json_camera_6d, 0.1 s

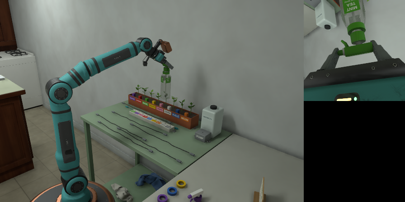R 103 -230 1549, 68 48 55, -43 -34 83, 85. Base. Camera 816, 1 -93 -37
{"arm": {"position": [0.103, -0.230, 1.549], "rotation": [-0.589, 0.807, 0.027, -0.433, -0.344, 0.833], "gripper": 0.085}, "base": [0.000, 0.000, 0.000]}

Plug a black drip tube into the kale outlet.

{"arm": {"position": [0.134, -0.199, 1.484], "rotation": [-0.617, 0.782, 0.087, -0.327, -0.355, 0.876], "gripper": 0.081}, "base": [0.000, 0.000, 0.000]}
